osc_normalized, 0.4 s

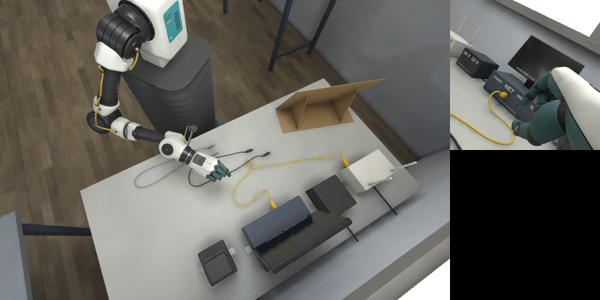R 457 -322 914, 67 7 -74, 74 -4 67, 13, tips 15 27 124, 15 67 125, 7 44 74, -10 40 66, -21 39 60. Base. Camera 560 -522 1682, -18 34 -92, 88 48 1

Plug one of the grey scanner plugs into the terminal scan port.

[-0.220, 0.131, -0.151, 0.339, 0.198, -0.204, 0.73, 0.000, 0.000, 0.000, 0.000, 0.000, 0.000, 0.000, 0.000, 0.000, 0.000, 0.000, 0.000, 0.000, 0.000, 0.000, 0.000, 0.000, 0.000]
